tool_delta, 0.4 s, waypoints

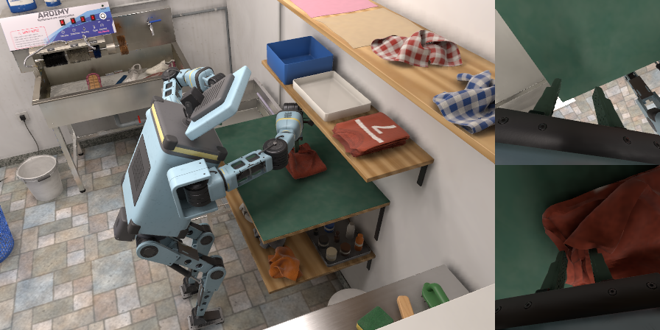R 166 1177 1543, 9 100 0, 24 -2 -97, 34. L -184 1111 1712, 1 100 0, -36 1 -93, 50. Base. Camera 2092, -3 64 77, 100 5 0

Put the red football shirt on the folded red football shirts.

R498482498509500500500 L500500500 B500500500
